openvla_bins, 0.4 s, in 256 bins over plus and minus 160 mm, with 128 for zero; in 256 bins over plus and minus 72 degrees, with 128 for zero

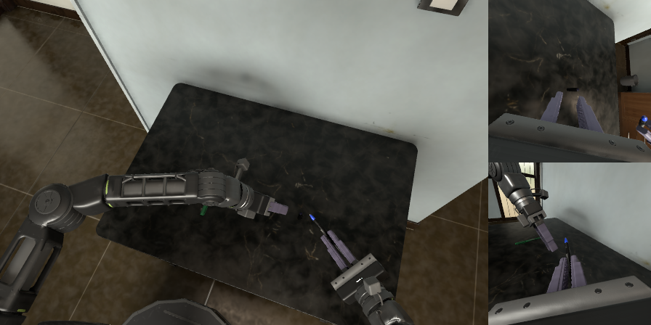R 210 187 825, -37 -59 72, 76 -64 -12, 9. L 95 126 943, 65 27 71, 68 21 -70, 31. Camera 1010, -4 -44 -90

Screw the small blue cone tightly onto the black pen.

145 141 104 123 131 138 0 145 142 133 153 118 133 73
